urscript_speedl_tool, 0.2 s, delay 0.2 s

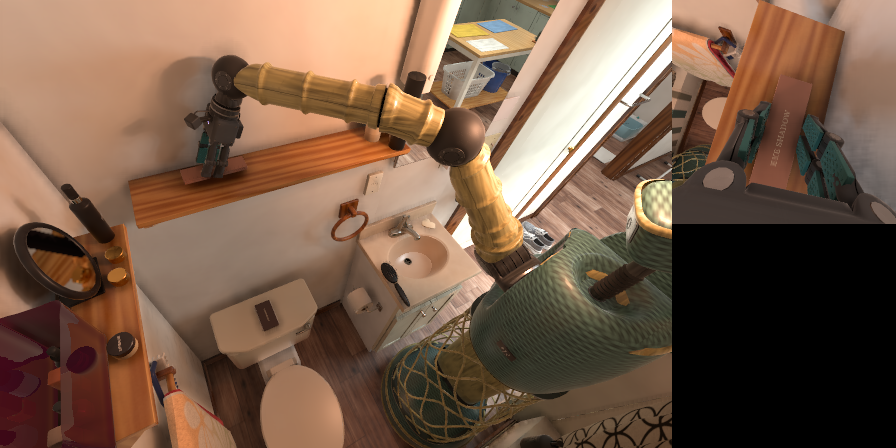R -266 564 621, -35 92 -18, -46 0 89, 45. Camera 1720, 8 78 62, 99 -10 0

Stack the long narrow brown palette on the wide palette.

speedl(in_tool([0.003, -0.001, -0.003, 0.00, 0.00, 0.00]), a=5)
rq_move(174)
